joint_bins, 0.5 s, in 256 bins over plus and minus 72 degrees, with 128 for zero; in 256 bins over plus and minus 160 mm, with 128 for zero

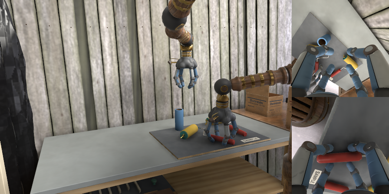R joints 53 31 -114 92 22 -80 78, 492 -80 31, 9 -7 -99, 95 -31 11, 65, tips 0 -42 178, 43 0 179, 0 43 179, -43 0 179. L joints -2 65 -74 44 60 -82 -137, 815 -67 277, 1 1 -100, 100 -3 1, 60, tips 0 40 179, 40 0 179, 0 -39 179, -40 0 179. Torso joints 599. Base. Camera -389 669 491, 92 -35 -20, -36 -93 -4

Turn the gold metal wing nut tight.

129 131 128 135 130 123 130 111 128 121 128 133 128 128 128 133 129 124 128 128 128 128 128 128 128 128 128 78 128 128 128 128 128 128 128 128 128 128 128 128 128 128 128 128
